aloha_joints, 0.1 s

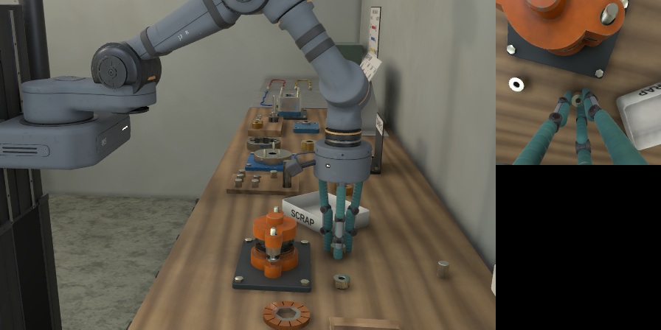R joints 9 3 52 91 -11 43 -80, 625 -110 868, 0 0 -100, -84 54 0, 26. Torso joints 804. Base. Camera 549 -1053 1295, -9 96 -28, 100 10 0
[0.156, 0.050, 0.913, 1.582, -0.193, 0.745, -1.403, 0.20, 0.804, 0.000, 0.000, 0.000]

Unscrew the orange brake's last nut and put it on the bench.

[0.156, 0.050, 0.918, 1.591, -0.187, 0.727, -1.403, 0.00, 0.804, 0.000, 0.000, 0.000]
